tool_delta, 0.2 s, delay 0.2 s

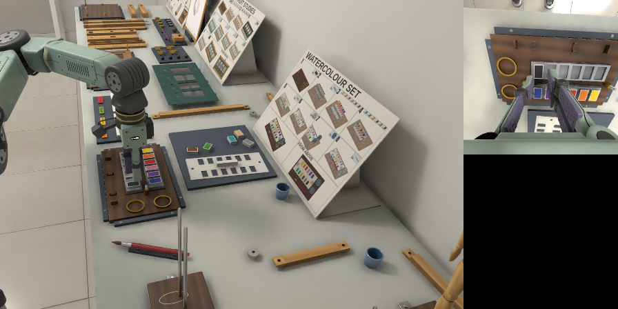R -192 601 758, 0 100 0, -36 0 93, 25. Base. Camera 667, 4 58 81, 100 -7 0

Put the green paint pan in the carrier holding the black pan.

R405549491500500457500 B500500500
